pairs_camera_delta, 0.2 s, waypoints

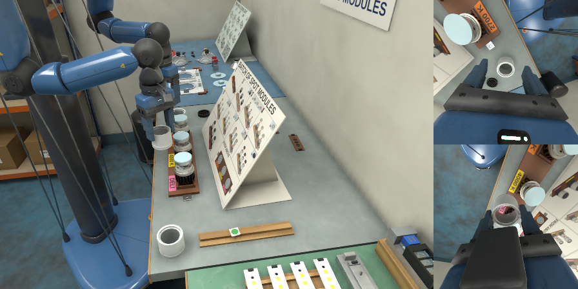R -161 -38 889, 4 83 55, 73 -40 56, 58. L -177 -170 1121, 5 83 55, -81 -29 52, 74. Base. Camera 605, -4 -83 -56

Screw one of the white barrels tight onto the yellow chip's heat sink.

R: position x=+21 y=-27 z=+10 rotation rx=+0.0 ry=-15.5 rz=-10.1 grip=-7 | L: position x=+15 y=+3 z=+35 rotation rx=-1.0 ry=-16.6 rz=-10.3 | base forward=+0 left=+0 turn_left=+0.0
